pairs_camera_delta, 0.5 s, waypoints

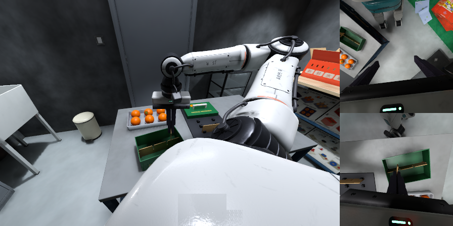R 4 69 494, 0 81 58, -100 1 -1, 2. L -352 12 45, 0 81 58, -43 52 -73, 128. Base. Head -64 35. Camera 476, 0 -81 -58

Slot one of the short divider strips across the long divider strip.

R: position x=-68 y=+35 z=-40 rotation rx=+0.0 ry=-17.2 rz=-12.1 grip=-2 | L: position x=+0 y=+0 z=+0 rotation rx=+0.0 ry=+0.0 rz=-0.1 | base forward=+0 left=+0 turn_left=+0.0
